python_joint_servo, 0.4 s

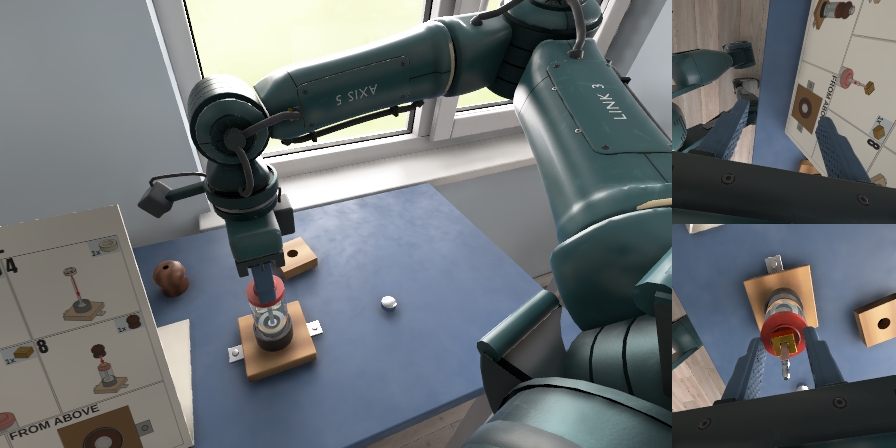R joints 113 39 -105 119 -76 81 0, 377 -128 148, 1 0 -100, 97 -24 1, 38. L joints 130 45 -114 130 -64 78 -31, 317 150 183, -1 0 -100, 95 -30 -1, 66. Torso joints 409. Base. Head -35 40. Camera 99 -48 467, 63 -44 -64, -57 -82 0
right.servo_j([1.967, 0.688, -1.837, 2.079, -1.322, 1.420, 0.008])
right.gripper.move(0.038)
left.servo_j([2.265, 0.777, -1.984, 2.272, -1.124, 1.353, -0.533])
left.gripper.move(0.066)
torso.move(0.409)
base.move(0.000, 0.000, 0.000)
head.move(-0.605, 0.695)

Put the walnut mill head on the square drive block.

right.servo_j([1.987, 0.691, -1.818, 2.068, -1.293, 1.445, -0.002])
right.gripper.move(0.072)
left.servo_j([2.265, 0.778, -1.984, 2.273, -1.124, 1.352, -0.532])
